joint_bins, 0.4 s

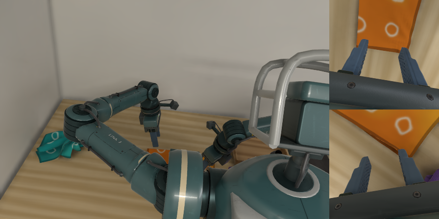R joints 98 5 -106 104 -102 61 58, 394 99 892, 23 24 -94, 71 -70 -1, 45. L joints 98 59 -104 94 105 -77 -59, 481 289 916, -1 -21 -98, -100 3 1, 50. Torso joints 359. Base. Camera -427 264 1675, 82 0 -57, 6 -99 8

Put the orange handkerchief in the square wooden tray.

127 120 129 120 126 133 147 106 124 119 131 118 131 122 100 119 128 128 128 128
